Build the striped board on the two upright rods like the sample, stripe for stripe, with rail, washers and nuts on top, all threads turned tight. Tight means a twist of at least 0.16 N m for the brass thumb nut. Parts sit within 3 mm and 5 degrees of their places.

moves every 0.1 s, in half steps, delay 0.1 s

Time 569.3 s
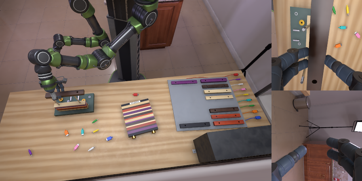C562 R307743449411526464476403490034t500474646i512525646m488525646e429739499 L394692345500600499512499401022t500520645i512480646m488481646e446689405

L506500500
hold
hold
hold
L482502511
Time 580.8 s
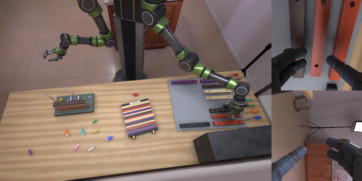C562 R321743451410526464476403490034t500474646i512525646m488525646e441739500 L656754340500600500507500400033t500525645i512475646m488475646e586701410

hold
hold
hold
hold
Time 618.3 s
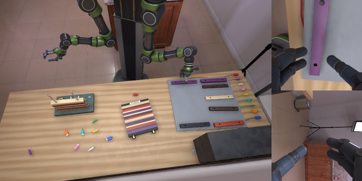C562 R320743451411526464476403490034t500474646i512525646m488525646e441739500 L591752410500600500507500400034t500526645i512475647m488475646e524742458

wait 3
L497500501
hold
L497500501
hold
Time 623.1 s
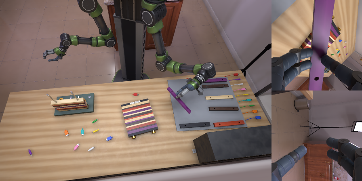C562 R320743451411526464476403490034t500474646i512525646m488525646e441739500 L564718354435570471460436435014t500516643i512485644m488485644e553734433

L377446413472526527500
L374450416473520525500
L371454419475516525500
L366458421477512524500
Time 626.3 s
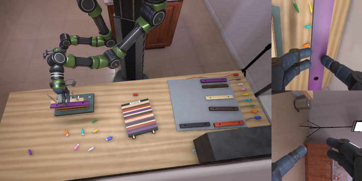C562 R320743451411526464476403490034t500474646i512525646m488525646e441739500 L401696336502590457513457410015t500515643i512484645m488484645e460701415

L461476567530502498500
L479486537
hold
L503496503502500501500
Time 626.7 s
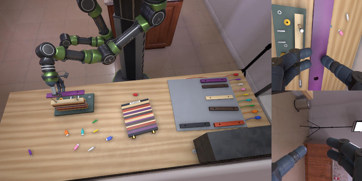C562 R319743451411526464476403490034t500474646i512525646m488525646e441739500 L394693347504596473511473404015t500515643i512484645m488484645e453690416

L504498499
hold
hold
Lt500473483i500517493m500517493
hold
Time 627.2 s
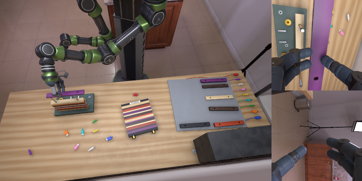C562 R320743451411526464476403490034t500474646i512525646m488525646e441739500 L394692347504597474511474404015t500515643i512484645m488484645e453690415

L506498502
hold
hold
hold
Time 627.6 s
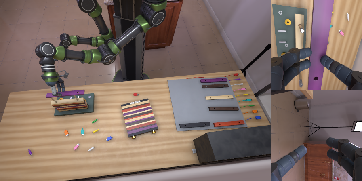C562 R320743451411526464476403490034t500474646i512525646m488525646e441739500 L394693347504597474511474404015t500515643i512483645m488483645e453690415

L482502511
L460506518
L439510526498500499500
L432514528
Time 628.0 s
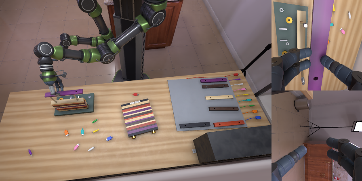C562 R320743451411526464476403490034t500474646i512525646m488525646e441739500 L390693349504596474512474404015t500515643i512483645m488483645e451689416

L444518523
L465520516
L485524508
L497526503
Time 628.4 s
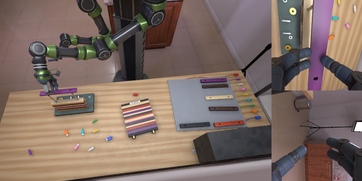C562 R319743451411526464476403490034t500474646i512525646m488525646e441739500 L380697352504596473511473404015t500515643i512483645m488483645e447683419

L501528503
L503526503
L503526503
L503524503
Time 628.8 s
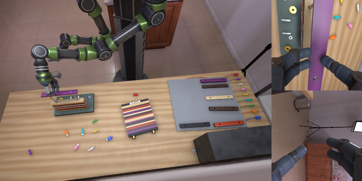C562 R320743451411526464476403490034t500474646i512525646m488525646e442739500 L380702352504596473511473404015t500515643i512483645m488483645e448685420

L503516503
Lt500476487i500521491m500521491
hold
hold
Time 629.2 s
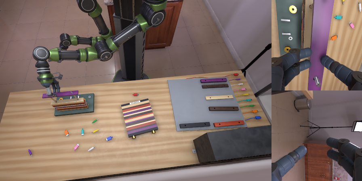C562 R320743451411526464476403490034t500474646i512525646m488525646e441739500 L380705352504596473511473404015t500515643i512484645m488484645e448687420

L503508499506500502500
L503520497512500502500
L504540495
L505556497t500475486i500519492m500519492
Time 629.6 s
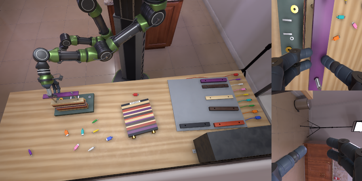C562 R320743451411526464476403490034t500474646i512525646m488525646e441739500 L380707352503597477511477403014t500516643i512484645m488484645e448686419

L504570501
L504574501
L502568501
L502560501
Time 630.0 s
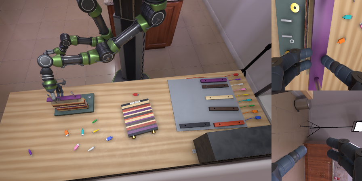C562 R320743451411526464476403490034t500474646i512525646m488525646e441739500 L380721352503598479511478403014t500516643i512484645m488484645e451691419

L502544501
L504534501
L504518501
L504508501
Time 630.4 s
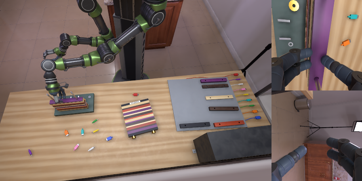C562 R320743451411526464476403490034t500474646i512525646m488525646e441739500 L380727352503598479511478403014t500516643i512484645m488484645e452693420

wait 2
Lt500486494i500510497m500510497
Lt500499500i500501500m500501500
Lt500502500i500499500m500499500
Lt500503500i500497500m500497500
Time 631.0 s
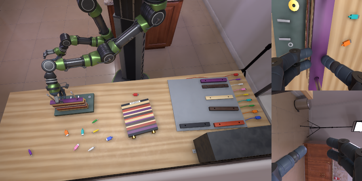C562 R320743451411526464476403490034t500474646i512525646m488525646e441739500 L380727352503598478511478403016t500516643i512484645m488484645e452693420

Lt500504500i500496500m500496500
hold
Lt500504501
Lt500504501
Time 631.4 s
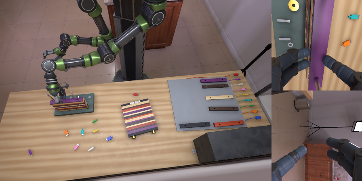C562 R320743451411526464476403490034t500474646i512525646m488525646e441739500 L380728352503598478511478403023t500520643i512480645m488480645e452693420

hold
hold
L501488503504500501500
L502468501508500503500
